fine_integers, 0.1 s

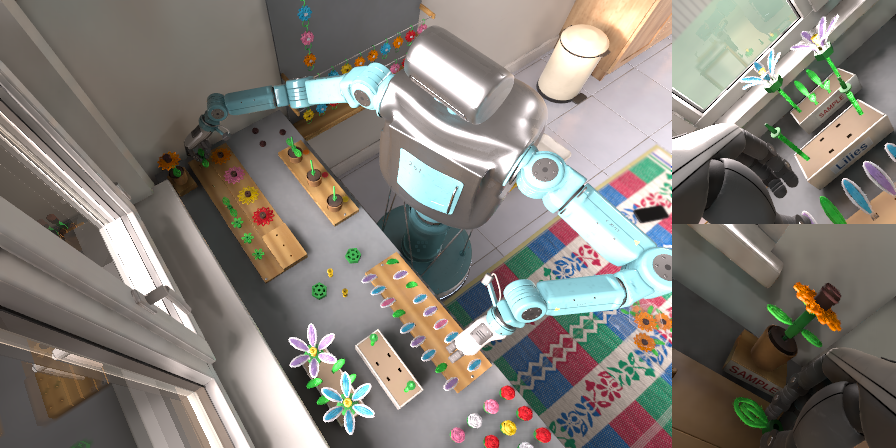R 412 -742 58, 4 -2 -100, 85 -53 5, 9, tips 15 33 125, 24 56 126, 6 58 126. L 471 312 202, 0 0 -100, -97 25 0, 28, tips 15 -25 124, 24 -68 126, 6 -68 125. Base. Camera 804 230 1248, -35 -31 -88, -62 78 -3
41198,-74203,5792,27108,15021,387,915,1471,3279,12470,2386,5584,12562,604,5804,12600,47052,31152,20246,19266,-24795,26,2779,1513,-2545,12447,2375,-6801,12555,631,-6846,12531,0,0,0

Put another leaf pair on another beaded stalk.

40484,-73017,9046,27121,15040,401,0,1508,4040,12280,2297,5168,12428,582,5451,12467,47077,31127,20236,19268,-24794,20,2762,1511,-2494,12463,2373,-6807,12553,633,-6827,12524,7,6,-1
